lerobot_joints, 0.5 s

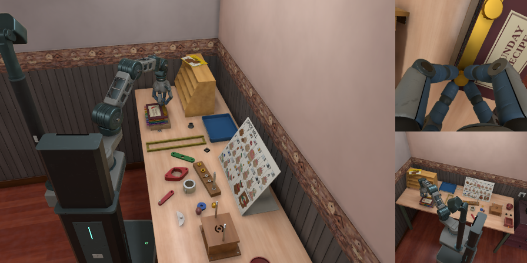R joints 11 16 46 69 0 65 -105, 655 -260 100, 0 0 -100, 22 98 0, 19, tips 0 -19 157, 19 0 156, 0 19 157, -19 0 156. Torso joints 582. Base. Camera -1056 -432 1184, 79 -2 -61, -2 -100 1
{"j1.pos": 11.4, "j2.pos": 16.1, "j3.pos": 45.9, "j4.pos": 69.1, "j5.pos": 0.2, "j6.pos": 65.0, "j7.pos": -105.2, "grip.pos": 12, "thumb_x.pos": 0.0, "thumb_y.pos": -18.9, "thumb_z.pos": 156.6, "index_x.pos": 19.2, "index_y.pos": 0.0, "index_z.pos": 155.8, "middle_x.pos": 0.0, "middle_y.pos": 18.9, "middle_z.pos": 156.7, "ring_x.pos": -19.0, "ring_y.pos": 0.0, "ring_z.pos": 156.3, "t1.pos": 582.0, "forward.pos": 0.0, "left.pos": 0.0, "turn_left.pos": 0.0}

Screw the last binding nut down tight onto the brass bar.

{"j1.pos": 6.9, "j2.pos": 22.2, "j3.pos": 47.2, "j4.pos": 66.9, "j5.pos": 0.2, "j6.pos": 66.0, "j7.pos": -56.2, "grip.pos": 2, "thumb_x.pos": 0.0, "thumb_y.pos": -12.6, "thumb_z.pos": 153.6, "index_x.pos": 12.4, "index_y.pos": 0.0, "index_z.pos": 152.6, "middle_x.pos": 0.0, "middle_y.pos": 9.6, "middle_z.pos": 152.5, "ring_x.pos": -11.1, "ring_y.pos": 0.0, "ring_z.pos": 152.7, "t1.pos": 582.1, "forward.pos": 0.0, "left.pos": 0.0, "turn_left.pos": 0.0}
